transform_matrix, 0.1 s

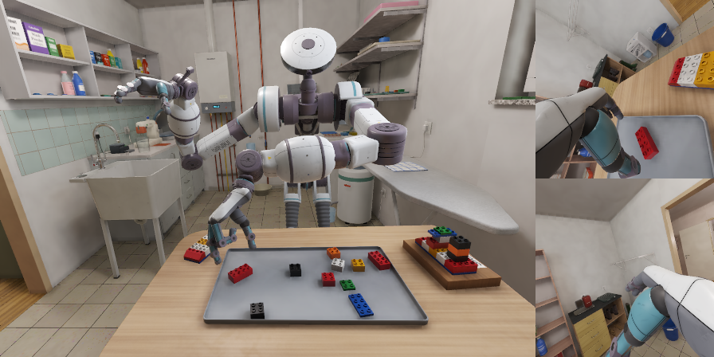R 567 -548 495, 82 20 -54, 45 -80 39, 119, tips 21 -14 152, 30 130 154, 6 130 155. L 780 -232 87, 34 29 -89, -69 72 -3, 60, tips 21 -3 153, 21 -113 154, 9 -54 92. Camera 1380 -53 482, -95 -12 -29, -11 99 -5
right matrix: 0.356 0.450 0.819 0.567 0.562 -0.803 0.197 -0.548 0.747 0.391 -0.538 0.495; gripper: 0.119; thumb: 0.021 -0.014 0.152; index: 0.030 0.130 0.154; middle: 0.006 0.130 0.155
left matrix: -0.636 -0.692 0.341 0.780 -0.628 0.721 0.293 -0.232 -0.449 -0.028 -0.893 0.087; gripper: 0.060; thumb: 0.021 -0.003 0.153; index: 0.021 -0.113 0.154; middle: 0.009 -0.054 0.092

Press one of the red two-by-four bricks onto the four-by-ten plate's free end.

right matrix: 0.356 0.450 0.819 0.567 0.562 -0.803 0.196 -0.548 0.746 0.391 -0.539 0.495
left matrix: -0.628 -0.702 0.336 0.783 -0.633 0.712 0.304 -0.225 -0.453 -0.022 -0.891 0.081; thumb: 0.022 -0.002 0.153; middle: 0.008 -0.054 0.093
